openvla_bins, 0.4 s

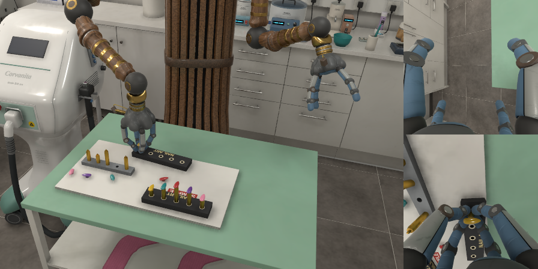R -251 49 1496, -5 83 55, 93 -17 33, 12, tips 0 -14 180, 16 1 179, 0 18 179, -17 0 180. L 500 -125 1395, 21 98 3, -91 21 -35, 195, tips 0 110 179, 110 0 179, 0 -110 179, -110 0 179. Base. Camera 1721, 4 -83 -55

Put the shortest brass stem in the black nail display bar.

129 129 128 128 128 128 41 128 118 128 138 128 128 128 137 128 119 128 128 128 128 128 128 128 128 255 128 128 128 128 128 128 128 128 128 128 128 128 128 128 128
